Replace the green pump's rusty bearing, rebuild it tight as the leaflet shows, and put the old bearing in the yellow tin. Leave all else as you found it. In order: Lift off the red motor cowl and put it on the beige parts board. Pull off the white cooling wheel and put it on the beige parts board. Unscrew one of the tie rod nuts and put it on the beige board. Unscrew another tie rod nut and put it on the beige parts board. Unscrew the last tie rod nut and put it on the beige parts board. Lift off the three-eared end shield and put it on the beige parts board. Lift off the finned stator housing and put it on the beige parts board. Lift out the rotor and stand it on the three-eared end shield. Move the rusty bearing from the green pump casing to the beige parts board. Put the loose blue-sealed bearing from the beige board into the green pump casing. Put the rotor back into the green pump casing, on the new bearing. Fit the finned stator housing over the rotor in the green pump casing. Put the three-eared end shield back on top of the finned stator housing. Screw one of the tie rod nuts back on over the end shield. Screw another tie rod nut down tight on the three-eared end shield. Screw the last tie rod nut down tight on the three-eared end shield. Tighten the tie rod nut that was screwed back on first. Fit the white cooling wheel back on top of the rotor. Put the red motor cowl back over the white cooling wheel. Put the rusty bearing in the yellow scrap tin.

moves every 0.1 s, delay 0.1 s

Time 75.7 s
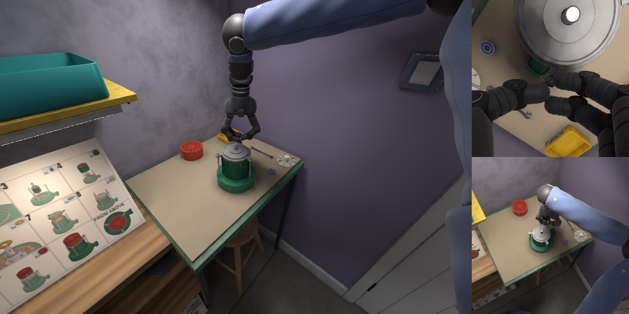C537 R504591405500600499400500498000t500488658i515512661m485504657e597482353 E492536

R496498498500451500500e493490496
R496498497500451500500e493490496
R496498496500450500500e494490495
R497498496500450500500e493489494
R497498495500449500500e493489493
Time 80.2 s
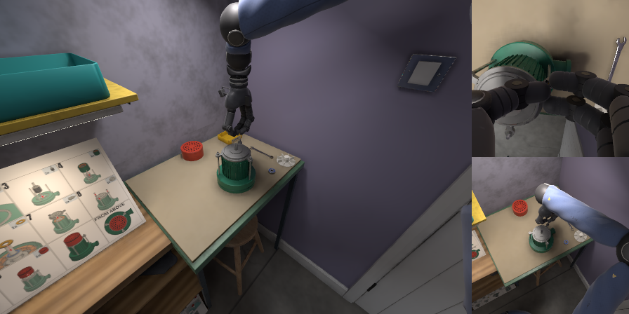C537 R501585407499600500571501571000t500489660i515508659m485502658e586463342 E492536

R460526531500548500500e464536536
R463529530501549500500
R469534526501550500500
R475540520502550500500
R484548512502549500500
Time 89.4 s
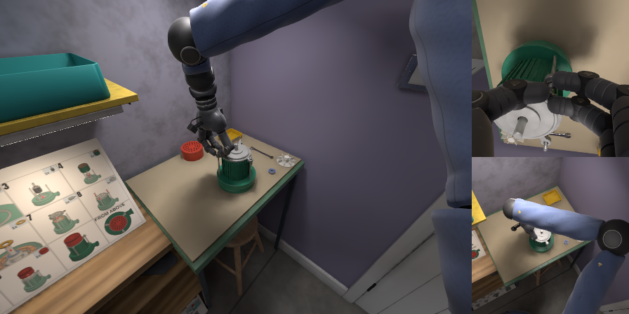C537 R485592383513599504421508561000t500488659i515511660m485507658e572469350 E492536

R496499502494451498500t500508495m500497499e491490493
R495499501494451498500m500498499e490490493
R494499501494451498500e490490493
R494499500493451498500t500510494i500492496m500498499e489490492
R494499499493450498500t500510495e489490491
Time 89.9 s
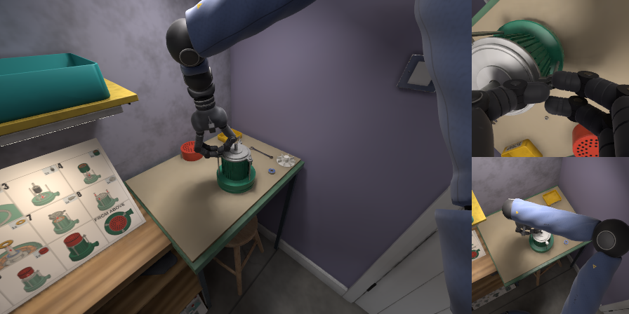C536 R484592384513599504404514474000t500488659i515511660m485504657e567463346 E492536

R493499499493449498500e489490491
R493499498494449498500e489489491
R493499497494449498500e489489490
R493499496493448498500e489489489
R494499495493448498500e489489489
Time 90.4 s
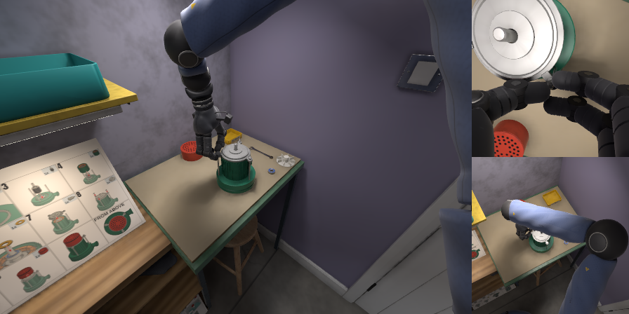C537 R482592383514599504466509406000t500488659i515511660m485503657e561456340 E492536

R494499494493449498500e489488489
R495499493493449498500e489489488
R496499493493448498500e490489487
R497499493493448498500e489489487
R498499492493449498500e489489488
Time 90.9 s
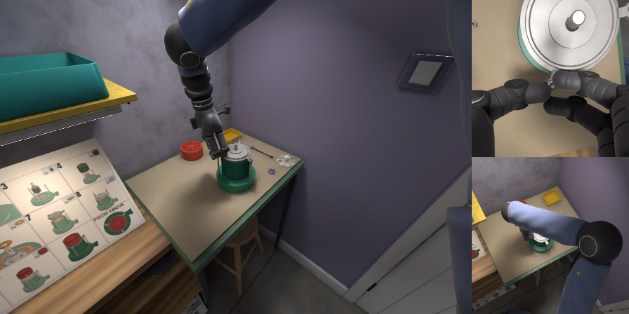C537 R482592381513599504557496418000t500489659i515512661m485503657e556449332 E492536

R499498492493449498500e490490487
R500498493493448498500e490490487
R501498493493449498500e490491487
R502498494493450498500e489491487
R503498495493451498500e489492488
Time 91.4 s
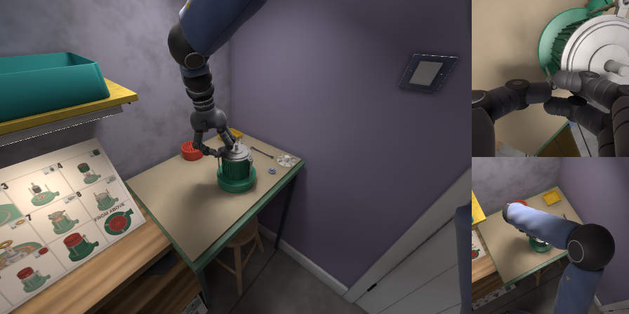C537 R483592380513599504599487498000t500490659i515512661m485503657e551443324 E492536

R503498496493451498500e489492488
R504498497493451498500e488492488
R504498498494452499500e488493488
R504498499494453499500e489495490
R503498500496465499500e493498496
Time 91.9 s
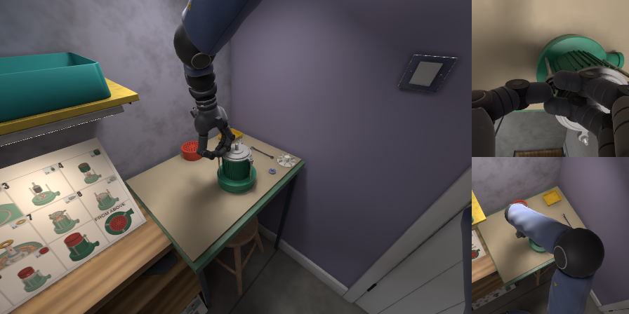C537 R485592380512599504562489578000t500490659i515512661m485503657e545438317 E492536

R502499499498484499500
R502499499t500509494i500489494m500498500
hold
R502499499500500500500i500489495
R502498499t500504498i500495498m500500499e504503505
Rt500499500i500501500m500501500e507505508
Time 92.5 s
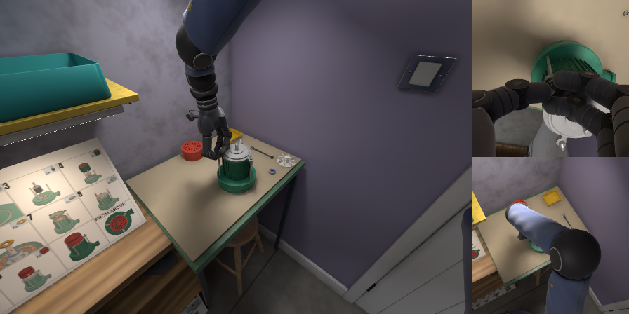C537 R485592381512599504542492590000t500490659i515512661m485503657e543437315 E492536

R501498498502513500500t500498500i500502500m500502500e524514523
R499498496504532501500t500497500i500504500m500503500e545530545
R498499496505545502500t500496500i500504500m500505500e550540553
R498500497506549501500t500494500i500506499m500509501e531532539
R496500497506549501500i500502498m500509502
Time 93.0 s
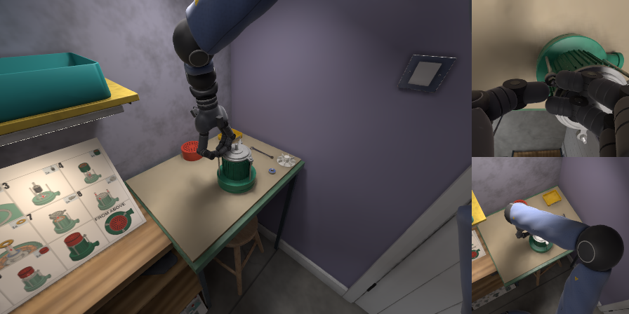C537 R485591380511599504574489567002t500487659i515515662m485506657e559447330 E492536

R493499496506548501500t500497499m500507502
R494499497506548501500m500504502e504513514
R496500499506548501500i500499500e503512513
R497500501506548502500m500502501e504513513
R496500501506548502500
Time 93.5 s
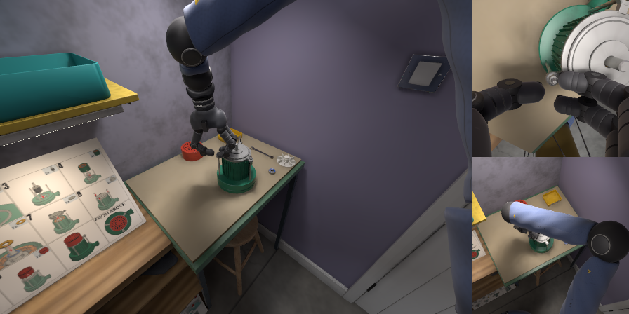C537 R483591380512599504598489482012t500482658i515518660m485515659e564455339 E492536

R496499501506549502500
R496499501506550501500e503514512
R498499502506550501500e502512510
R498499501506550502500
R499499502506549502500
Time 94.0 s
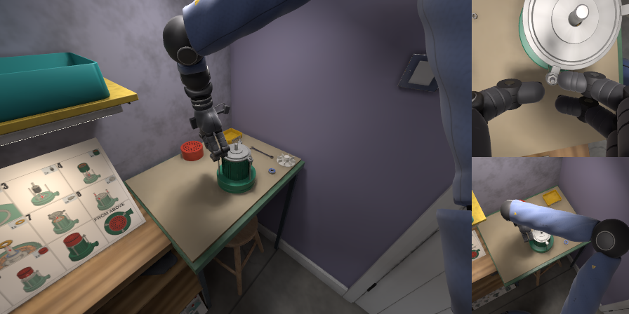C537 R482591381512599503545498411012t500482658i515517660m485517660e567462345 E492536

R500499502506547501500e502510508
R500499502506545501500e498503503
R499498502506546501500e501504504
R500498502506549502500
R502499502506550502500e507513510
